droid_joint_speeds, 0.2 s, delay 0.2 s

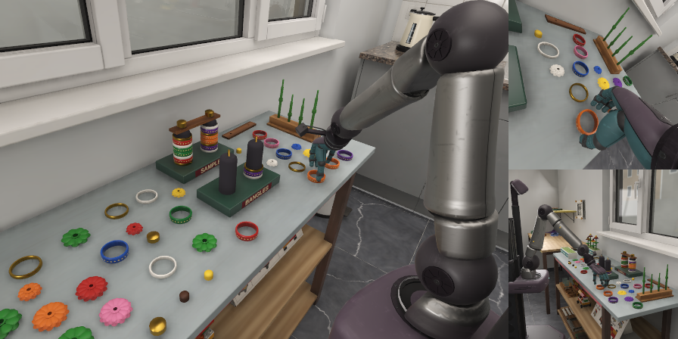R joints -3 19 -21 114 -15 12 30, 523 -137 31, 0 -1 -100, 86 -50 0, 63, tips 15 8 125, 21 85 125, 4 86 126, -12 86 122, -27 84 111. Torso joints 468. Base. Camera -56 505 536, 69 -49 -53, -54 -84 8

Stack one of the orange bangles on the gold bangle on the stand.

[-0.02, 0.00, -0.02, 0.01, 0.00, -0.01, 0.01, 0.52, 0.000, 0.024, 0.000, 0.000, -0.023, 0.000, 0.000, -0.018, 0.000, 0.000, -0.019, 0.000, 0.002, 0.005, -0.001, 0.000, 0.000, 0.000, 0.00]
